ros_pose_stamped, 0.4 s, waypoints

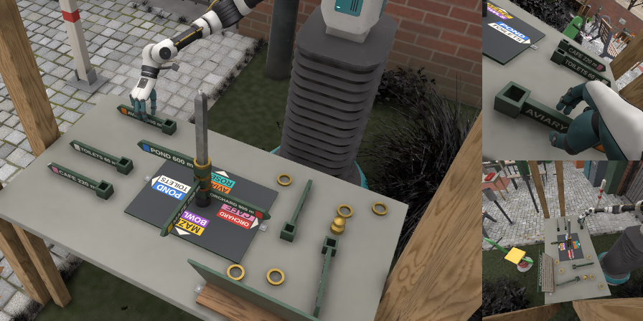R 471 -564 28, 16 17 -97, 99 -4 16, 36, tips 15 21 124, 24 72 125, 6 73 125, -10 40 66, -21 39 60. Base. Camera 1508 256 1187, -63 -27 -73, -43 90 4
pose: {position: {x: 0.4711, y: -0.5637, z: 0.0280}, orientation: {x: -0.710, y: -0.695, z: -0.117, w: 0.005}}
gripper: {position: 0.0361}
thumb: {thumb_x: 0.0152, thumb_y: 0.0214, thumb_z: 0.1244}
index: {index_x: 0.0237, index_y: 0.0723, index_z: 0.1255}
middle: {middle_x: 0.0061, middle_y: 0.0727, middle_z: 0.1252}
ring: {ring_x: -0.0096, ring_y: 0.0401, ring_z: 0.0663}
little: {little_x: -0.0214, little_y: 0.0390, little_z: 0.0601}
base: {forward: 0.0000, left: 0.0000, turn_left: 0.000}

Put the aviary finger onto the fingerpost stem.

pose: {position: {x: 0.4712, y: -0.5637, z: 0.0280}, orientation: {x: -0.710, y: -0.695, z: -0.118, w: 0.005}}
gripper: {position: 0.0009}
thumb: {thumb_x: 0.0184, thumb_y: 0.0474, thumb_z: 0.1195}
index: {index_x: 0.0222, index_y: 0.0574, index_z: 0.1218}
middle: {middle_x: 0.0036, middle_y: 0.0644, middle_z: 0.1265}
ring: {ring_x: -0.0096, ring_y: 0.0400, ring_z: 0.0665}
little: {little_x: -0.0212, little_y: 0.0391, little_z: 0.0603}
